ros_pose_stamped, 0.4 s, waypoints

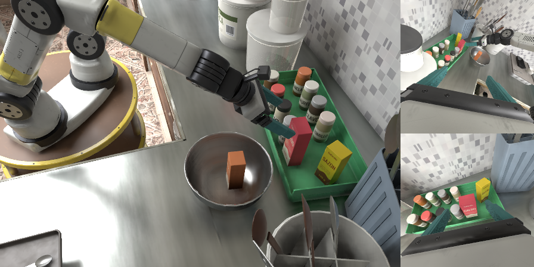R 785 104 197, 59 45 -67, 60 -80 0, 100. L 454 359 365, 58 -54 -61, -54 -82 21, 110. Camera 892 -503 846, -32 55 -77, 87 49 -1
right_pose: {position: {x: 0.7845, y: 0.1039, z: 0.1969}, orientation: {x: -0.867, y: -0.288, z: -0.385, w: 0.129}}
right_gripper: {position: 0.0998}
left_pose: {position: {x: 0.4542, y: 0.3591, z: 0.3654}, orientation: {x: 0.871, y: -0.213, z: 0.388, w: 0.214}}
left_gripper: {position: 0.1100}

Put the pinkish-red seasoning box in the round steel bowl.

right_pose: {position: {x: 0.7895, y: 0.1114, z: 0.1969}, orientation: {x: -0.866, y: -0.287, z: -0.388, w: 0.129}}
left_pose: {position: {x: 0.4539, y: 0.3590, z: 0.3656}, orientation: {x: 0.870, y: -0.214, z: 0.388, w: 0.214}}
